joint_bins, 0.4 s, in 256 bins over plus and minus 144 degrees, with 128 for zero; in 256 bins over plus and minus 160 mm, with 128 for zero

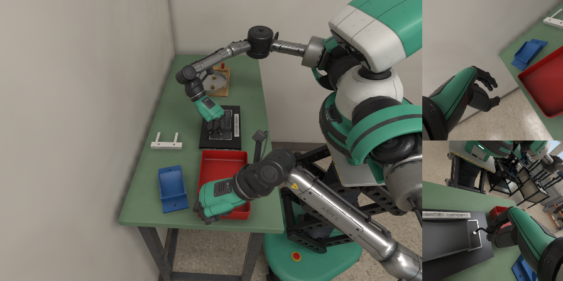R joints 105 23 -98 69 135 -94 -99, 486 -46 86, -5 0 -100, -81 58 4, 0, tips 15 38 124, 24 53 125, 6 53 125, -10 43 56, -22 41 51. L joints 50 89 -25 125 77 -74 37, 464 332 168, 0 0 -100, -100 1 0, 21, tips 15 -29 124, 24 -65 125, 6 -64 125, -10 -40 66, -22 -39 60. Torso joints 211. Base. Camera 448 622 695, 6 -70 -71, -100 -7 -2

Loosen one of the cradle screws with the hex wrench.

134 146 122 151 123 159 166 0 128 128 128 128 128 128 128 128 128 128 128 128 128 128 128 128 128 128 128 128 128 128 55 128 128 128 128 128 128 128 128 128 128 128 128 128 128 128 128 128 128 128
